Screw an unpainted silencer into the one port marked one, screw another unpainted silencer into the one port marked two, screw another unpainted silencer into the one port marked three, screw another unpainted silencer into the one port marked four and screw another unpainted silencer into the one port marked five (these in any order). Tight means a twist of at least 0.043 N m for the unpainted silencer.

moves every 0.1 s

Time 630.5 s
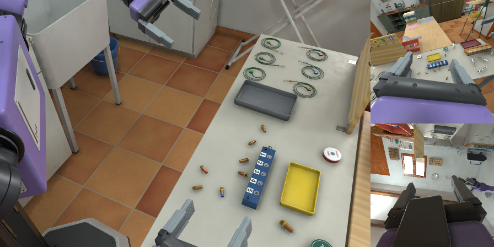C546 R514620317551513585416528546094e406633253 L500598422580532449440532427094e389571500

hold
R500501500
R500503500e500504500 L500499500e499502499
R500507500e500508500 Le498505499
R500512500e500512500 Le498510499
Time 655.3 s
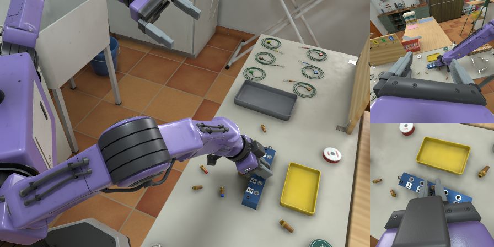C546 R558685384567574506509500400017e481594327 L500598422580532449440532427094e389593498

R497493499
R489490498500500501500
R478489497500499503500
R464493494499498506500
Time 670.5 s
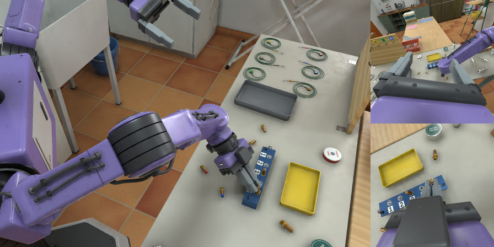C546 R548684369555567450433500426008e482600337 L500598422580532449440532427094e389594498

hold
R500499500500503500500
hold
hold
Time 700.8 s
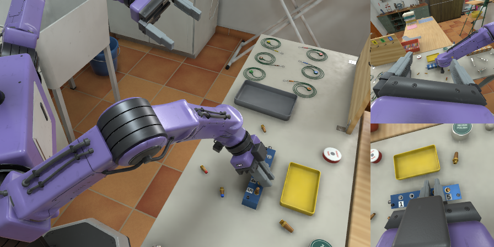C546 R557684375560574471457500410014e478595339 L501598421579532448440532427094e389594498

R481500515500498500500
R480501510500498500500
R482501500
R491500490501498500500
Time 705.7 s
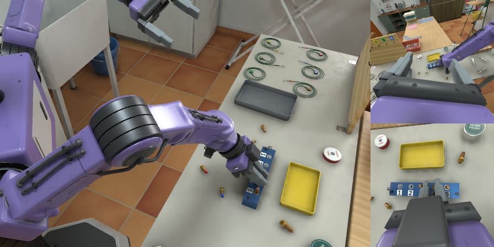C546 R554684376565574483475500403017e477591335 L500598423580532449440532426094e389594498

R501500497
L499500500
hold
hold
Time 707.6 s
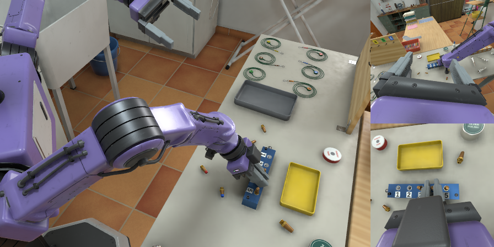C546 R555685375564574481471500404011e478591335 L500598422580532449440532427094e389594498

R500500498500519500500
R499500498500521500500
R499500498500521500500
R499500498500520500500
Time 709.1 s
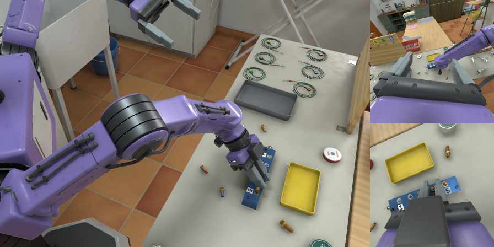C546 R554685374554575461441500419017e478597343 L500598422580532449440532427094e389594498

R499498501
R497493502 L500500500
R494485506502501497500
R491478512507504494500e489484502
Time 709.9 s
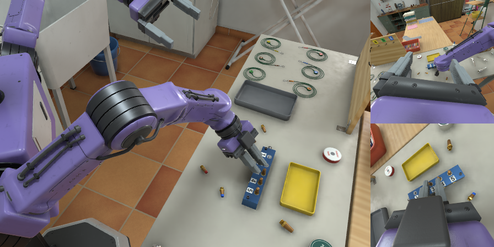C546 R551677383563572470434529431026e474591344 L500598422580532449440532427094e389594498

R498499527537517482500
R499501526539517485500
R499503526540516487500
R500505526541515490500
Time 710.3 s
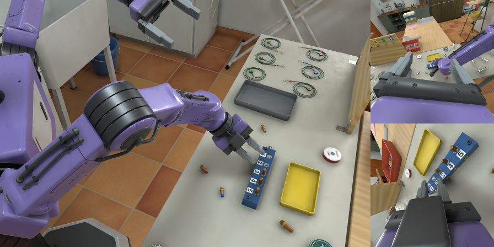C546 R551677392572568487433566466026e474590342 L500598422580532449440532427094e389594498

R501506526543514492500
R501507525545514495500
R501508525546513499500
R501509525546513502500
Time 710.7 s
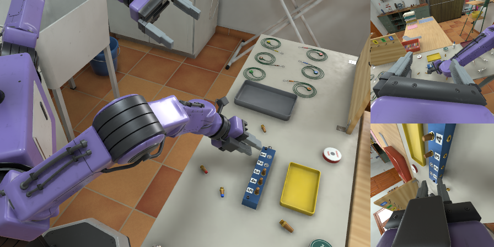C546 R551679400577563508436576514026e478593337 L500598422580532449440532427094e389594498

R502509525546512505500
R503510525545511508500
R503511525545510511500
R504511524544510514500
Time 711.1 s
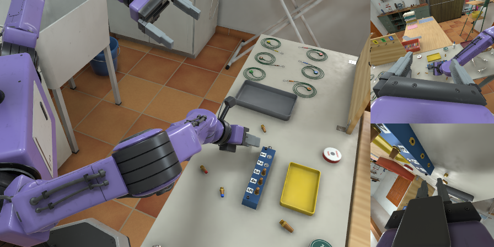C546 R552682409575559530437552557026e486603327 L500598422580532449440532427094e389594498

R504511522541509515500
R505510518535507515500
R504509514527505513500
R504508510519503510500
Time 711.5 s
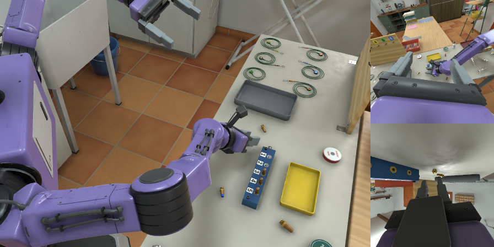C546 R553686416569554548438512577026e491617319 L500598422580532449440532427094e389594498

R502506507512502506500
R501504504506501503500
hold
R500500500
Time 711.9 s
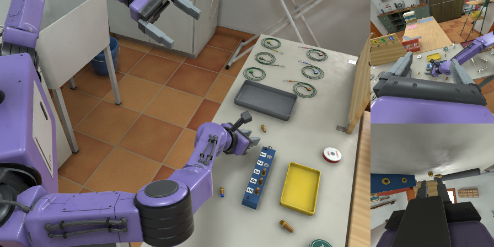C546 R554687418567553552439500579026e491622318 L500598422580532449440532427094e389594498

hold
hold
R504504502500500500494
R507508505
R508511507
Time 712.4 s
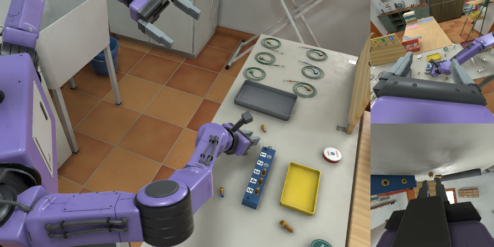C546 R555688418567553552439500579020e492623319 L500598422580532449440532427094e389594498

R507512506500501500500
R505510504
R503508502
hold
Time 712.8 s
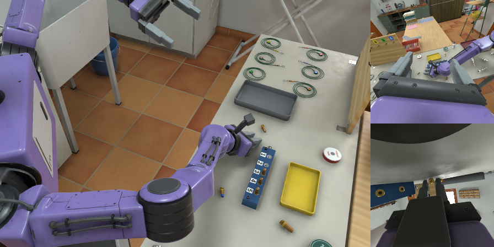C546 R557692420567553551439500580020e492626322 L500598422580532449440532427094e389594498

R501502500
hold
hold
R501503500500500500493
hold
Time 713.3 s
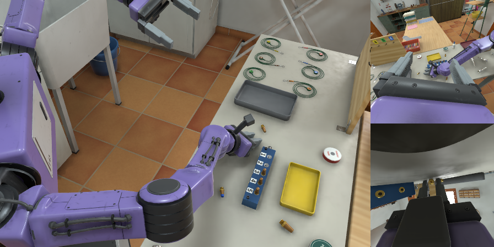C546 R557692420568552552439500580015e492626322 L500598422580532449440532427094e389594498

R501503500499500501494
R501503500499500501500
R501503499499500501496
hold
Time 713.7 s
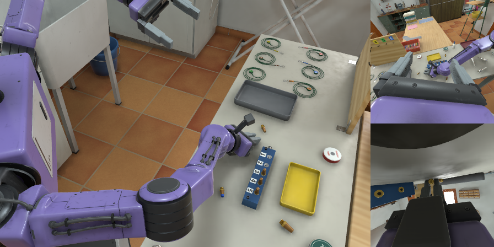C546 R557692420567553552439500579011e492626322 L500598422580532449440532427094e389594498

R501503499500500500496
hold
hold
hold
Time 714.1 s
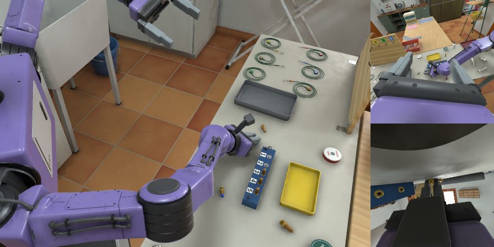C546 R557692420568553552439500579010e492626322 L500598422580532449440532427094e389594498

R499500498499502501500
R497497495499504501500
R492494490500510500500
R486492484500517500497
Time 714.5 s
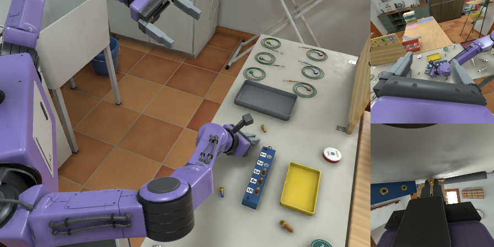C546 R555691418571553547445500583009e492625321 L500598422580532449440532427094e389594498

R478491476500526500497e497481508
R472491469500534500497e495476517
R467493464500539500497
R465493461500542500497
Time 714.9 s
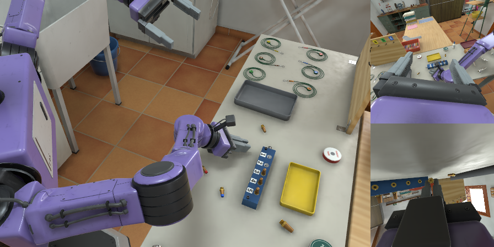C546 R546688408583553518479499598009e490618325 L500598422580532449440532427094e389594498

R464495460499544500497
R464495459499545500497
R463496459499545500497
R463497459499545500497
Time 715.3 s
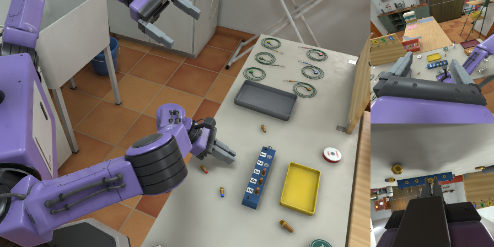C546 R534687395581553476529499596009e487613336 L500598422580532449440532427094e389594498

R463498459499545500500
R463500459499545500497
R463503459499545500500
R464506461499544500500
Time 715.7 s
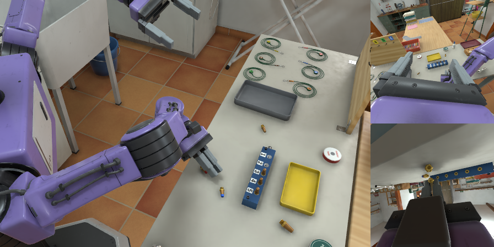C546 R522687381559553439572499569009e485612344 L500598422580532449440532427094e389594498

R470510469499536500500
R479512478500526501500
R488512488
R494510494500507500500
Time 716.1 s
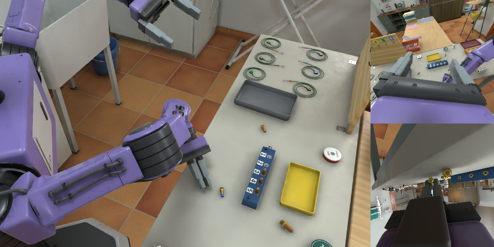C546 R515691374539553425589500546009e485615346 L500598422580532449440532427094e389594498

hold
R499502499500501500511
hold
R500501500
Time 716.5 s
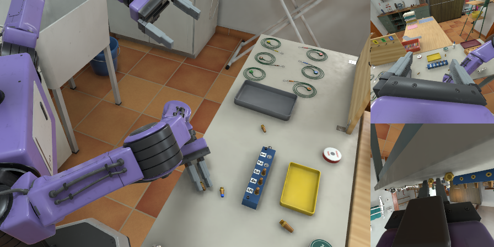C546 R515692374538553424589500545020e485616346 L500598422580532449440532427094e389594498

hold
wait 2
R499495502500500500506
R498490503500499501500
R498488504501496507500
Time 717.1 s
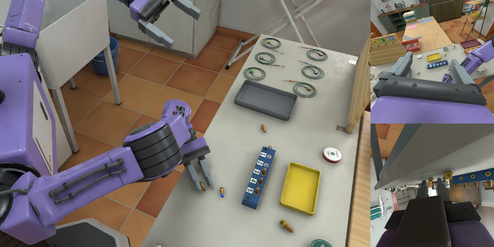C546 R514691375538553424589500545026e485615346 L500598422580532449440532427094e389594498

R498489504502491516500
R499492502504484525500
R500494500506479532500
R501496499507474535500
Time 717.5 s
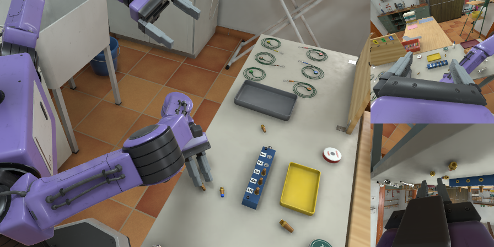C546 R514687376534565432579519558026e486612339 L500598422580532449440532427094e389594498

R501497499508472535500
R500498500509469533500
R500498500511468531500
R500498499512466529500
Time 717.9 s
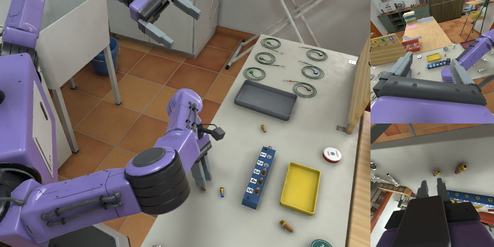C546 R514687375525583451542536583026e489611325 L500598422580532449440532427094e389594498

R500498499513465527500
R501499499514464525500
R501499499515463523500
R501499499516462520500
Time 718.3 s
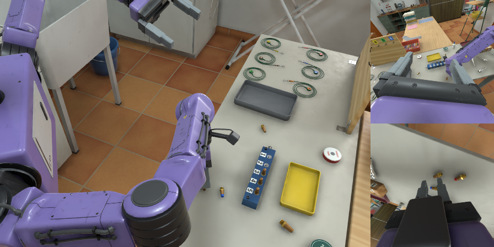C546 R514686375513596474494527596026e489613310 L500598422580532449440532427094e389594498

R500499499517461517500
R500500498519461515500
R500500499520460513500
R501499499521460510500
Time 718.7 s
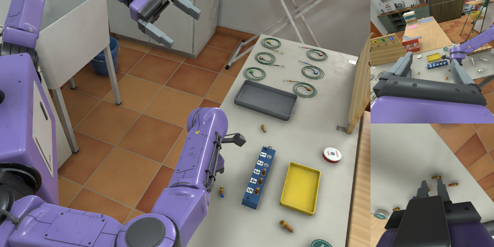C546 R514686375501600498448502585026e487618297 L500598422580532449440532427094e389594498

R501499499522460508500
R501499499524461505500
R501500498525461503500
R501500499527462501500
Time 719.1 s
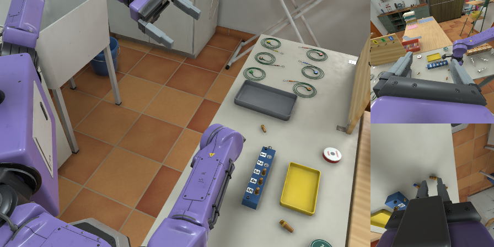C546 R514686374489597523416479550026e484624287 L500598422580532449440532427094e389594498

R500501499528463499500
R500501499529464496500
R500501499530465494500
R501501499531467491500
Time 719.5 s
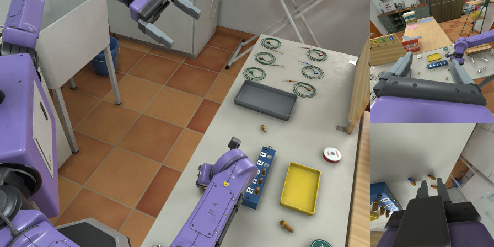C546 R514686374477586546404473502026e480630280 L500598422580532449440532427094e389594498

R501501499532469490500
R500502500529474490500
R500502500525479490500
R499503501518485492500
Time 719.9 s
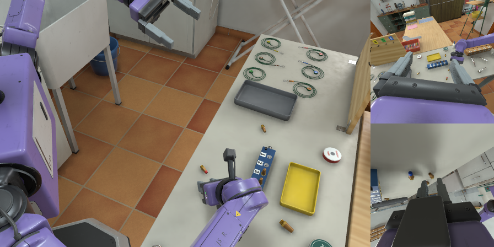C546 R515687374468570564407490464026e478636276 L500598422580532449440532427094e389594498

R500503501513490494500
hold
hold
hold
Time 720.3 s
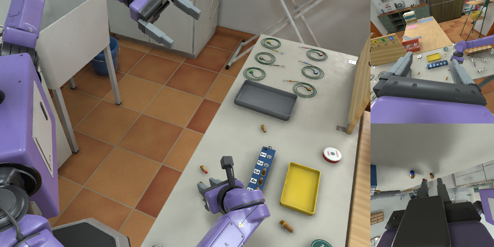C546 R515687374466564568410500456026e477639276 L500598422580532449440532427094e389594498

hold
R498504503500499500494
R496508506500498500500
R495511508
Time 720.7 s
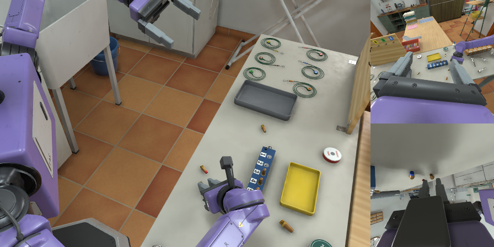C546 R514689375465564568411500455020e478639276 L500598422580532449440532427094e389594498

R495511508500498500500
R497510505
R498508503
R499505501
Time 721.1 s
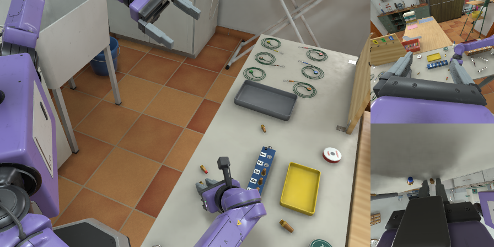C546 R513692377464564568412500453020e479640278 L500598422580532449440532427094e389594498

hold
R500502500
R500502500500500500493
hold
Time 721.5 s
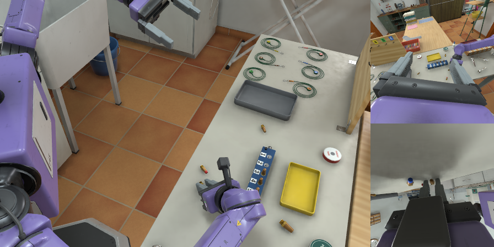C546 R513692377464564568412500453014e479640278 L500598422580532449440532427094e389594498

R500502500500500500493
R500502501500500500495
R500502501500500500496
hold
R500502501500500500497
hold
R500502500499500500497
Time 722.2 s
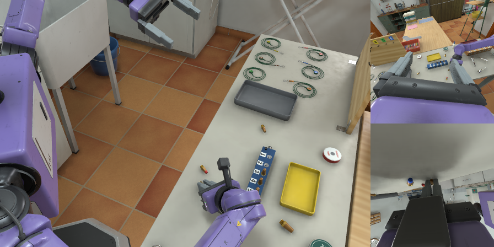C546 R513692377464564568412500453008e479640278 L500598422580532449440532427094e389594498

hold
hold
hold
R500498501500500499500
R502493501501499497500
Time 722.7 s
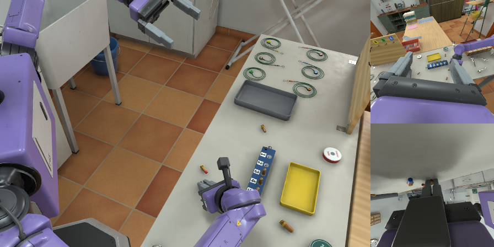C546 R513692377464564568412500453008e479640278 L500598422580532449440532427094e389594498

R508487504504498490500
R514482507508496482500
R521482510511495472500
R526484511511493464500
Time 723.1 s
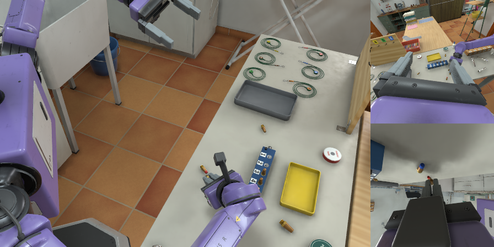C546 R518687380476565572417524450008e478639277 L500598422580532449440532427094e389594498

R529486513509493460500
R530487514507492458500
R531488514503492457500
R531489514500491456500
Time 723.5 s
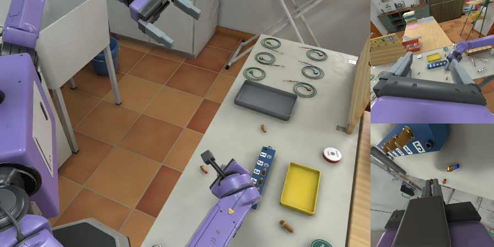C546 R528683384501566575444563446008e477638276 L500598422580532449440532427094e389594498

R531491514495491457500
R531492514492491457500
R531493514488492458500e509492513
R531493514485492459500e511492517
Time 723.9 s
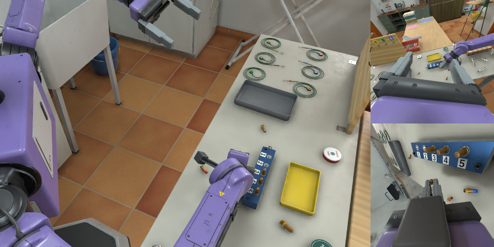C546 R539680389527567570485574435008e480636279 L500598422580532449440532427094e389594498

R531494515481491461500
R531496514478491463500
R532497514474491465500
R532498514471491467500
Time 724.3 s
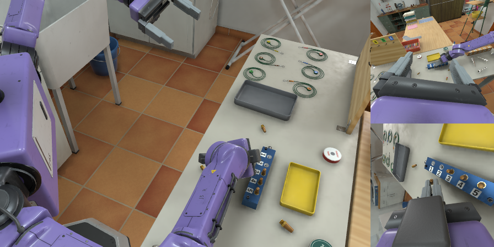C546 R549679393548567556522553418008e484632287 L500598422580532449440532427094e389593498

R532500514468491470500
R531502513467492473500
R527505511470493479500
R521508508476495484500
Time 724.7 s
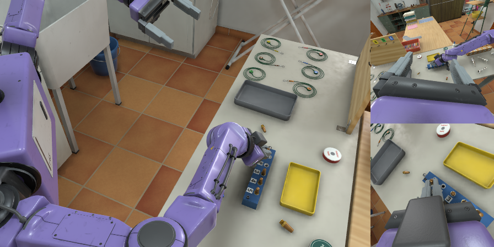C546 R559680398563568538541512410008e490625301 L500598422580532449440532426094e389593498

R513509505484497491500
R506509502
hold
hold
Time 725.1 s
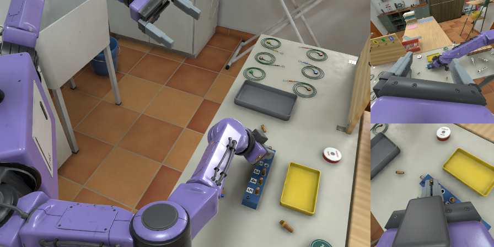C546 R562683399566568532543500410008e491624308 L500598422580532449440532427094e389593498

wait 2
R500501499
R500503499e500505498
R500504499
R500504500
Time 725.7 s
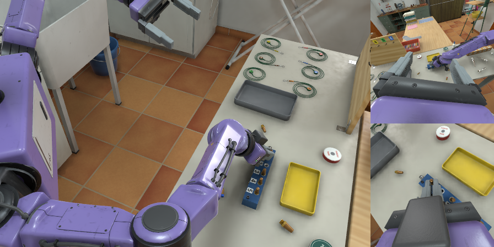C546 R562684398566568532543500410008e491625308 L500598422580532449440532427094e389594498

R501503500
R501503500500501499500
R501502500500508499500
R501502500500516500500
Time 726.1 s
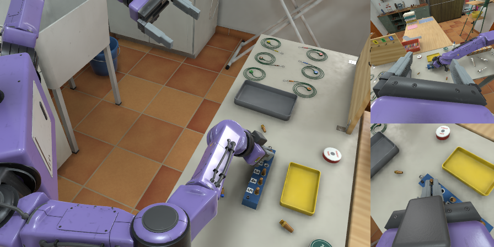C546 R562684399567567530541500409008e491625308 L500598422580532449440532427094e389594498

R501502501500522501500
R501502501500525501500
R501502501500525500500
R501503501500525500500
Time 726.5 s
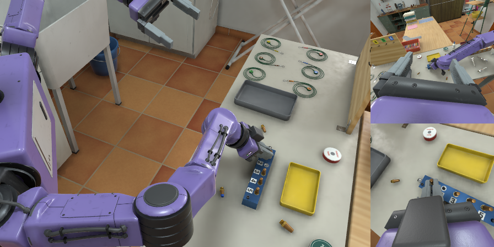C546 R561684399573568511515500401008e492623318 L500598422580532449440532427094e389594498

R501503501500525500500
R501502501501525500500
R502500501501525501500
R501498500501524501500
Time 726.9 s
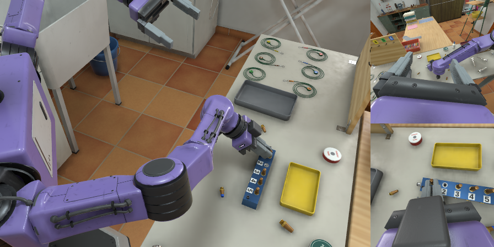C546 R561684399573567489486500401008e490622331 L500598422580532449440532427094e389594498

R501497500501517500500
hold
hold
hold
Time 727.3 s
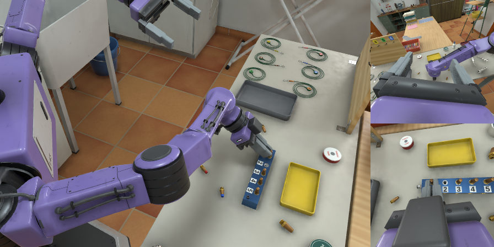C546 R561684400570568479471500404008e489623338 L500598422580532449440532427094e389594498

hold
hold
R501497499500500500504
hold
hold
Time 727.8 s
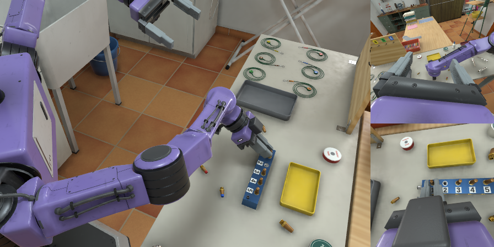C546 R562683399570568479471500404012e489623338 L500598422580532449440532427094e389594498

R500500500
R499500499
R497500496e502501494
R500499493500500501500
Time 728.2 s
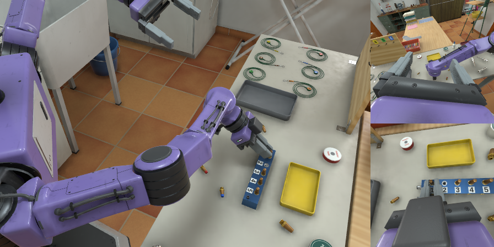C546 R561683399570568480472500404013e489623337 L500598423580532449440532427094e389594498

R507498491501500503500
R515498490501499506500
R521500489502499507500
R521502494501500506500
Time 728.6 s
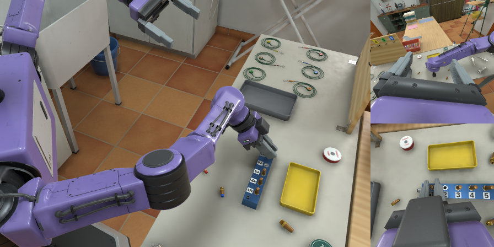C546 R565683398566573483474501403014e490624335 L500598423580532449440532426094e389594498

R517503502
R507501509
R494499512500499500500
R484498511500498500500
